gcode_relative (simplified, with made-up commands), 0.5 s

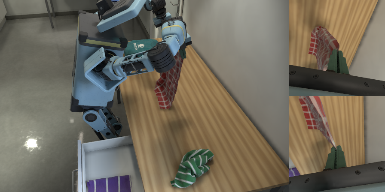R 462 -179 1207, 31 2 -95, 95 3 31, 2. L 448 124 1211, 30 1 -95, 95 3 30, 3. Base. Camera -9 -1282 1893, 17 75 -64, 98 -21 0

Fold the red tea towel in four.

T1 G91 G1 X36.7 Y0.3 Z-33.9 A0.0 B-1.9 C0.0 S4.3
T2 G91 G1 X37.2 Y1.4 Z-32.7 A-0.3 B-2.6 C0.0 S2.3
